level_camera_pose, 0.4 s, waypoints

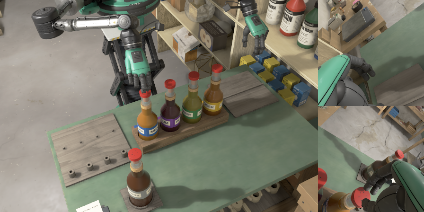R -74 740 826, -1 100 0, 28 0 -96, 13, tips 15 33 124, 24 61 126, 6 61 125, -10 40 66, -22 39 59. L 357 785 1093, -1 100 -1, -48 0 88, 53, tips 15 -13 124, 24 -80 126, 7 -81 125, -10 -40 66, -22 -40 59. Base. Camera 1043, -2 71 70, 100 3 0
R481685457499600500528500404013t500500500i500500500m500500500r500500500l500500500 L589696523499600499452500588053t500500500i500500500m500500500r500500500l500500500 B500500500

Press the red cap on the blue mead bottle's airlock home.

R481684457499600500528501404013 L589696523499600500452500588053r500500499
